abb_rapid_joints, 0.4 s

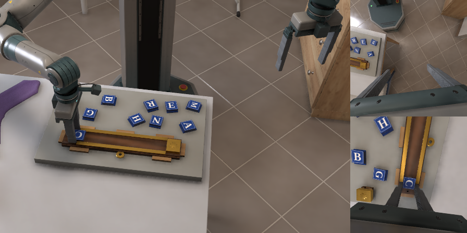R joints 53 55 -51 98 71 -100 146, 592 -412 53, 0 0 -100, 93 -37 0, 40. L joints 108 34 -95 76 -77 98 -138, 699 256 319, 0 0 -100, 0 100 0, 128. Torso joints 676. Base. Camera 1513 -417 1133, -63 23 -74, 28 96 6
T_ROB_R: MoveAbsJ [53.0,54.9,-50.8,98.2,70.7,-99.7,146.0], vmax, fine, tool0;
T_ROB_R: g_MoveTo 39.8;
T_ROB_L: MoveAbsJ [107.9,34.2,-95.0,75.7,-77.0,98.5,-138.2], vmax, fine, tool0;
T_ROB_L: g_MoveTo 128.0;
Set_torso [676.3];
Set_base [0.0,0.0,0.0];

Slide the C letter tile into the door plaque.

T_ROB_R: MoveAbsJ [53.0,55.0,-50.8,98.2,70.8,-99.7,146.0], vmax, fine, tool0;
T_ROB_R: g_MoveTo 57.8;
Set_base [0.2,0.0,0.0];
